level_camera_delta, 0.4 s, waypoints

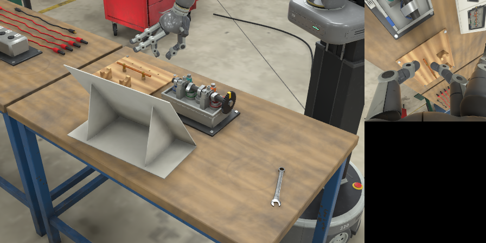R -81 836 1614, -37 93 -2, -87 -35 -33, 25, tips 0 -25 175, 30 125 157, 0 23 178, -30 123 159. Base. Camera 1803, -1 58 81, 100 1 0

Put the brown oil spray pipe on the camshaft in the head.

R435533563505471510501t500500500i500499501m500500500r500502498 B500500500
